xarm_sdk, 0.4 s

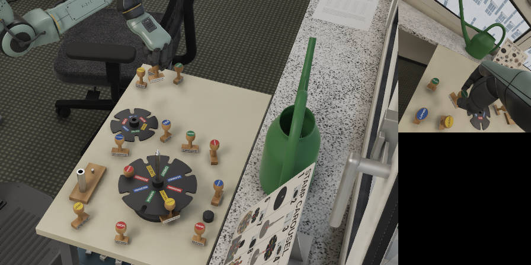R 381 457 850, 0 1 -100, 98 -19 0, 10, tips 19 35 148, 21 74 151, 8 53 83, -13 48 74. Camera 1156 -827 2032, -31 64 -70, 88 47 4
arm.set_servo_cartesian([380.8, 456.7, 850.3, -179.9, -0.4, 79.1])
arm.set_gripper_position(71)
arm.move_thumb(19.2, 34.7, 148.5)
arm.move_index(20.8, 74.3, 150.7)
arm.move_middle(8.0, 52.6, 83.1)
arm.move_ring(-13.3, 48.3, 73.7)

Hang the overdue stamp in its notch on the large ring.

arm.set_servo_cartesian([399.6, 386.6, 918.1, -179.7, 0.0, 73.4])
arm.set_gripper_position(0)
arm.move_thumb(21.2, 44.7, 146.5)
arm.move_index(22.0, 64.0, 148.0)
arm.move_middle(8.1, 52.7, 77.4)
arm.move_ring(-13.3, 49.6, 69.3)
